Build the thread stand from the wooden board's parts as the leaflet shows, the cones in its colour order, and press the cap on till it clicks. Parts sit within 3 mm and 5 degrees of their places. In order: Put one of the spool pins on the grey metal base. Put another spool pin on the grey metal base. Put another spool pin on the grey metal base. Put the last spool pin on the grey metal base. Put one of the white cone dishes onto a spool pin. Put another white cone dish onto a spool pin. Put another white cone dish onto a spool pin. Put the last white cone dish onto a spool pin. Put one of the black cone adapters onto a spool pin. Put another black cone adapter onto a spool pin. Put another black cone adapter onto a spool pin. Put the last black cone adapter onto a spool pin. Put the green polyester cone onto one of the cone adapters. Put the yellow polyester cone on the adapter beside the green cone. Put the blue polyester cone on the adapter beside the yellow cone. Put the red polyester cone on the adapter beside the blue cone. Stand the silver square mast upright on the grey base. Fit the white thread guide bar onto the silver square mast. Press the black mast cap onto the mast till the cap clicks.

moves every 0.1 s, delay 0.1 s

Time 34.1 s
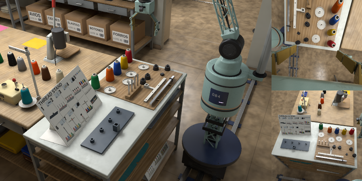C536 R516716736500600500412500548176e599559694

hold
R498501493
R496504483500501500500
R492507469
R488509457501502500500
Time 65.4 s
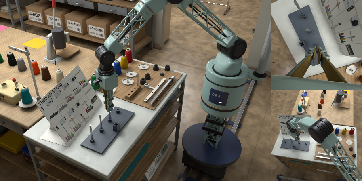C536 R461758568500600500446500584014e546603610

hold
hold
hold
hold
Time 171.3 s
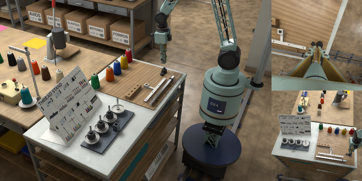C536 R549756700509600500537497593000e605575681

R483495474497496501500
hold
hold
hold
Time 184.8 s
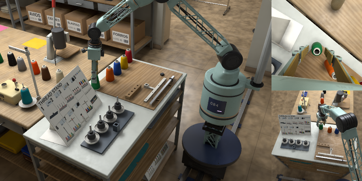C536 R429763659491600500498500600078e537618662

R500500500500500500460
R500500500500500500460
R500500500500500500460
hold
R500500500500500500460
R500500500500500500460
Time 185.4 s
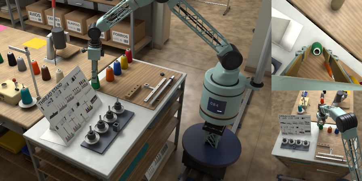C536 R429763659491600500498500600052e537618662

R500498500500500500490
R500489500500500500490
R500477499500500500490
R503463493
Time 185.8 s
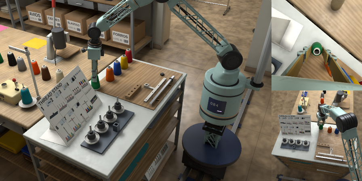C536 R429760659491600500498500600051e539616662

R505456486500498500500
R509457474501496500500
R513465465500495499500
R515471458500494499500
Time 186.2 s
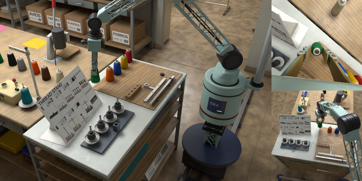C536 R432742650490600500494500600051e548607656

R515474456500493499500
R515476454500493499500
R515478454499494499500
R513479453499494499500
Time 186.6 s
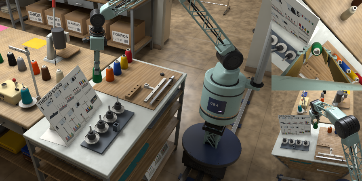C536 R439731631491600500484499599051e556602647

R511480452499493499500
R509484449499493499500
R508486449499493499500
R505488448499494500500
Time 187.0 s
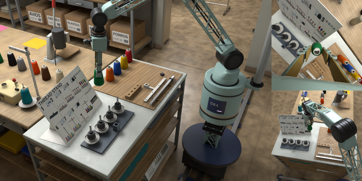C536 R444723609491600499474499597051e559600637

R503490448498494500500
R501493447498494500500
R499496447499494500500
R497498446499494500500
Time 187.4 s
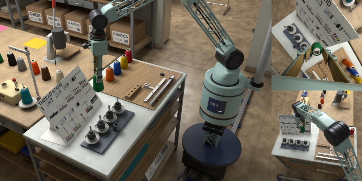C536 R445719585492600498465499594051e558604626

R496500447499494500500
R495501447498494500500
R495501447498495501500
R495501447498495501500
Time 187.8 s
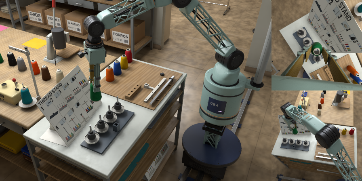C536 R443718562493600497457499590051e553614613

R495502446499494501500
R494502447499494501500
R494504448498495501500
R495511456498496501500
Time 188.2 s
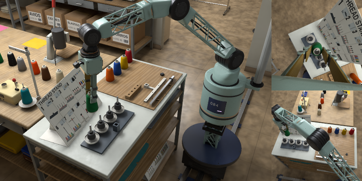C536 R441719538493600497450499586051e548627599

R496519466498496501500
R497520482
R499516495
R500508502
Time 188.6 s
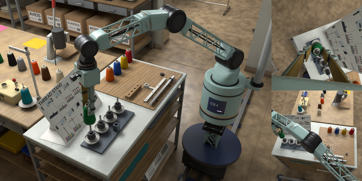C536 R440726525493600496446499584051e545634593

R500504503
R499501501500500500500
R500500500
hold
